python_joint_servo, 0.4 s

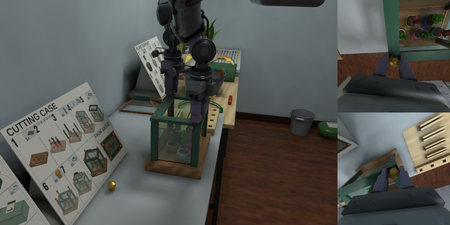R joints 87 11 -125 105 -55 -12 24, 353 -51 209, 0 0 -100, -39 -92 0, 33. L joints 72 44 -117 129 -65 -34 -31, 243 194 209, -1 0 -100, -36 -93 0, 33. Torso joints 658. Base. Camera 244 1056 571, 10 -92 -38, -99 -12 3
right.servo_j([1.516, 0.190, -2.190, 1.829, -0.967, -0.204, 0.419])
right.gripper.move(0.033)
left.servo_j([1.249, 0.768, -2.041, 2.246, -1.136, -0.598, -0.537])
left.gripper.move(0.033)
torso.move(0.658)
base.move(0.000, 0.000, 0.000)

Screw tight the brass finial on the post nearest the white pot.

right.servo_j([1.534, 0.174, -2.213, 1.830, -0.945, -0.191, -0.450])
left.servo_j([1.189, 0.784, -1.969, 2.244, -1.184, -0.621, 0.344])
